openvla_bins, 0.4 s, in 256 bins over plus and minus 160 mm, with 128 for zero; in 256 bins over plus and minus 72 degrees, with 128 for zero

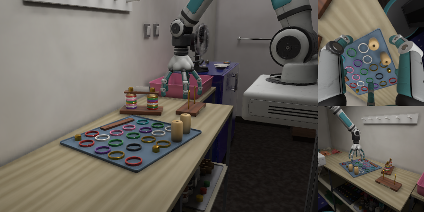R 88 -61 1181, 0 96 27, -45 24 -86, 140, tips 0 -78 147, 74 -24 147, 46 63 147, -46 63 147, -74 -24 147. Base. Camera 443, 0 -96 -27

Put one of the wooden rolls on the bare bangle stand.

121 150 92 128 128 128 181 128 134 128 118 131 128 122 119 128 134 119 128 138 131 128 128 128 128
